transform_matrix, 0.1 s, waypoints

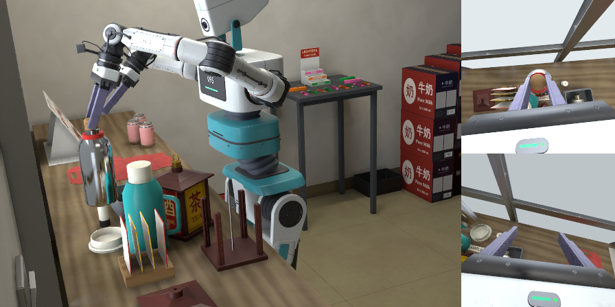R 484 -202 345, 73 0 -68, 0 -100 0, 107. L 603 159 384, 41 -2 -91, -4 -100 0, 37. Base. Camera 946 1778 783, -41 -86 -31, -89 45 -7
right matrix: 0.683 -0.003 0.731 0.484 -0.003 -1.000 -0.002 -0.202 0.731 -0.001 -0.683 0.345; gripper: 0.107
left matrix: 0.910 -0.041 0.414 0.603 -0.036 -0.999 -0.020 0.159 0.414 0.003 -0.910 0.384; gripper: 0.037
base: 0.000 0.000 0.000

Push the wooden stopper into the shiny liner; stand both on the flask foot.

right matrix: 0.682 -0.004 0.731 0.483 -0.003 -1.000 -0.002 -0.202 0.731 -0.001 -0.682 0.345
left matrix: 0.904 -0.141 0.403 0.602 -0.127 -0.990 -0.060 0.159 0.407 0.003 -0.913 0.293; gripper: 0.000
